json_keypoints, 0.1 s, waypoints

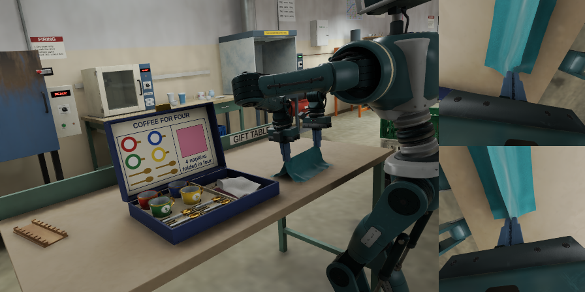R 345 -44 87, -5 7 -100, 100 2 -5, 2. L 342 180 86, -5 -7 -100, -100 -3 5, 2. Base. Camera -374 1139 449, 73 -64 -24, -67 -73 -10
{"right": {"points": [351.0, -52.3, 206.2, 334.2, -44.0, 87.2, 356.4, -43.5, 86.2]}, "left": {"points": [348.1, 187.8, 205.7, 331.2, 179.3, 86.7, 353.6, 180.0, 85.5]}, "base": [0.0, 0.0, 0.000]}

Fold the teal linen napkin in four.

{"right": {"points": [333.2, -52.6, 237.6, 310.2, -45.0, 119.4, 334.6, -44.4, 117.3]}, "left": {"points": [330.7, 186.2, 237.1, 307.4, 177.7, 119.0, 332.9, 178.5, 116.7]}, "base": [-0.2, 0.0, 0.000]}
